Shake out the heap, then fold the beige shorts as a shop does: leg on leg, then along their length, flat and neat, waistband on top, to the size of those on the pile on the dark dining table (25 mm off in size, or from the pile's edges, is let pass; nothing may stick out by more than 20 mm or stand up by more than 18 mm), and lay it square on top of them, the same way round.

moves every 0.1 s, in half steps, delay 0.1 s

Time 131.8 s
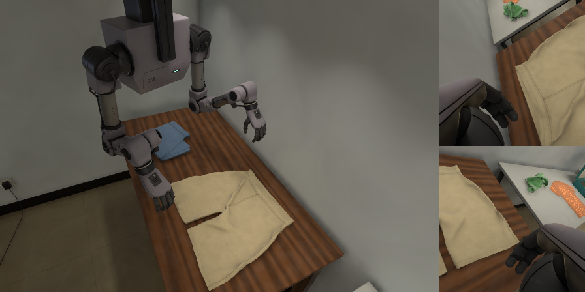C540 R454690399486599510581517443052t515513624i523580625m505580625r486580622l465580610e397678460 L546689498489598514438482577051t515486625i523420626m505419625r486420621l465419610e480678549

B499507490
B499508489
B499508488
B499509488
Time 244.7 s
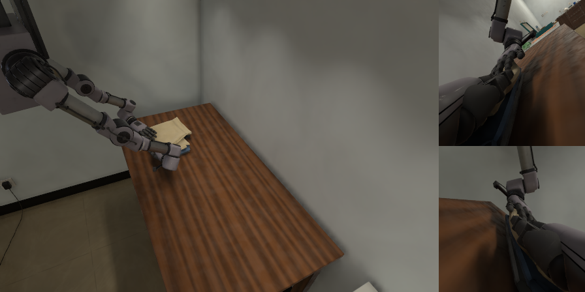C540 R424757519479590539457456579030t555604574i530643597m505654601r480645597l456622585e405661458 L393757561535590473429544555030t556396575i530357597m505347602r480355598l456378585e329660555

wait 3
R499502498 L500502500
hold
L499502498
hold
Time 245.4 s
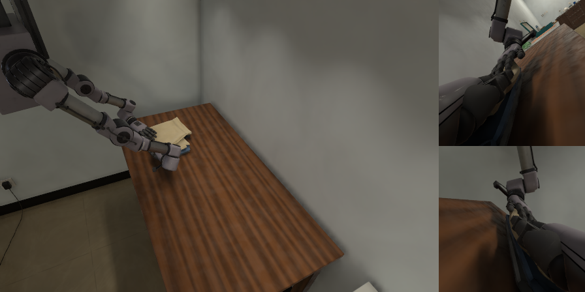C540 R424757519479590539457456579030t555604574i530643597m505654601r480645597l456622585e404661458 L392757561535590473429544555030t556396575i530357597m505346602r480355598l456378585e328660555

Rm500499501
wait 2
R501492502e471526476 L501494502i500501500e470528472
R501482502 L501480502
R496474498 L497474495
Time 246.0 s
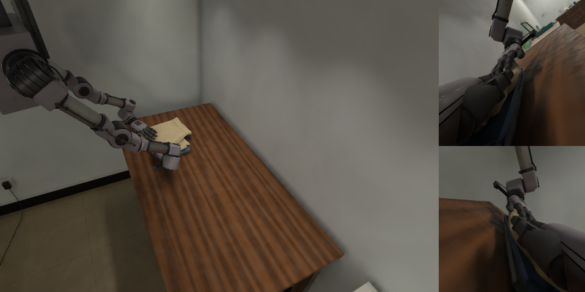C540 R424755519479590538457456579030t555604574i530643597m505653602r480645597l456622585e399666454 L393755561534590473429544555029t556396575i530358597m505346602r480355598l456378585e322666549

R499462498 L499462498i500499500
R504446502 L504446502
R501440502 L500438500
R498438501 L499438498i500500499
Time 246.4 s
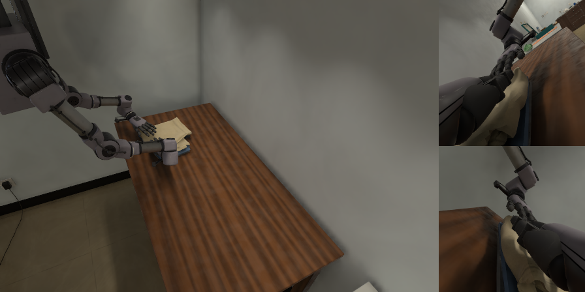C540 R424746519479590538457456579029t555604574i530643597m505653602r480645597l456622585e391671447 L393747561534590473429544555030t556396575i530356597m505346602r480355598l456378585e314671543

R500438500 L500438500500500500500i500501500
R503438501 L501438502
R503444501 L500444500
R501452502 L500452500
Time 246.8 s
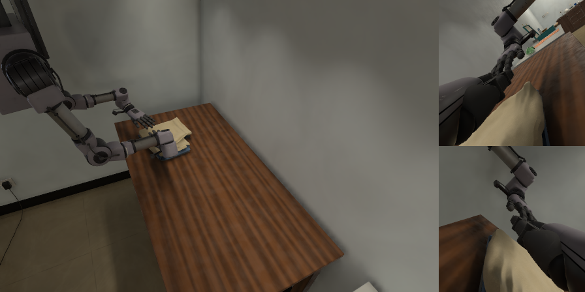C540 R424733519479590538457456579029t555604574i530643597m505653602r480645597l456622585e385674441 L392733560534590473429544555029t556396575i530357597m505346602r480355598l456378585e307674537

R500468500 L500468500
R500488500 L500488500500500500500
R500498500501502502500
L502500499
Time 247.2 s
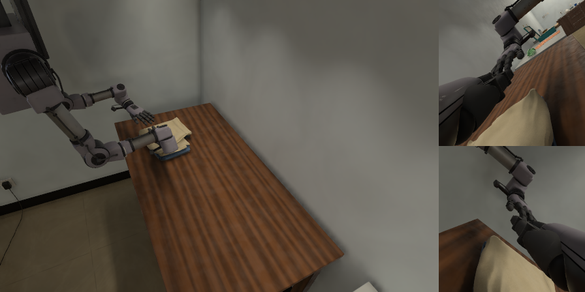C540 R424728519479590539457456579029t555604574i530643597m505653602r480645597l456622585e383675439 L392728560534590473429543555029t556396575i530357597m505346602r480355598l456378585e305675536

R500500500500500500500
hold
R501502502 L500502500
R501512502e500510500 L500510500e500510500
R500526500e500526500 L500524500e500526500
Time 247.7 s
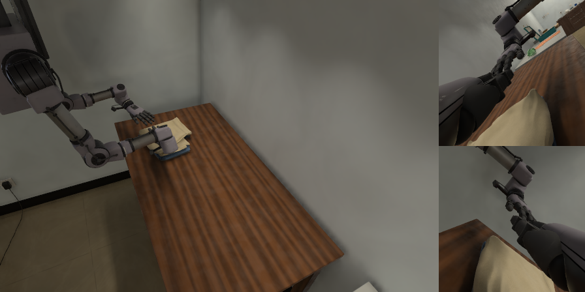C540 R424728519479590539458456579029t555604574i530643597m505653602r480645597l456622585e383675439 L392728560534590473429543555029t556396575i530357597m505346602r480355598l456378585e305675536

R499540498e500538500 L500540500e500538500
R500550500e501540502 L500552500e501540502
R500550500e501542502 L500550500e501542502
R500544500e500542500 L500544500e500542500
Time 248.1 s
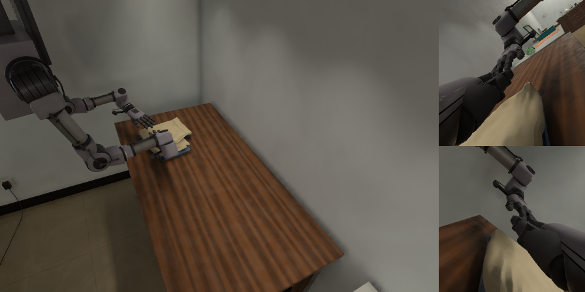C540 R424736519479590539458456579029t555604574i530643597m505653602r480645597l456622585e383682440 L392736560534590473429544555029t556396575i530357597m505346602r480355598l456378585e305682536

R500540500e500542500 L500540500e500542500
R500542500e500542500 L500542500e500542500
R500540500e500542500 L500540500e500542500
R500542500e500542500 L500542500e500542500
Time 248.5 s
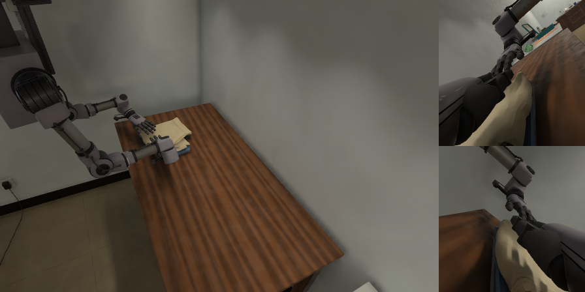C540 R424747519479590539458456579029t555604574i530643597m505653602r480645597l456622585e383693440 L393747560534590473429544555029t556396575i530357597m505346602r480355598l456378585e305693536

R500538500e499542498 L500538500e497542499
R500530500e498544497 L500530500e496544498
R500514500e498528497 Le496528498
hold
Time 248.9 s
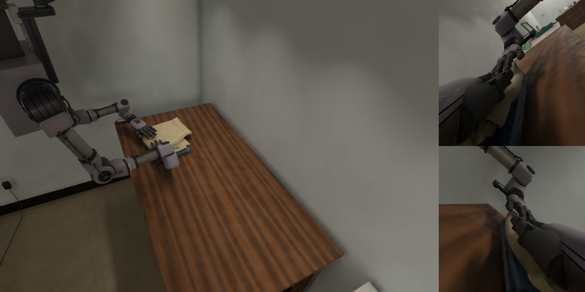C540 R424754519479590539458456579029t555604574i530643597m505653602r480645597l456622585e383700440 L393753560534590473429544555029t556396575i530357597m505346602r480355598l456378585e305700536

L501500502
hold
hold
R499508498 L499506498
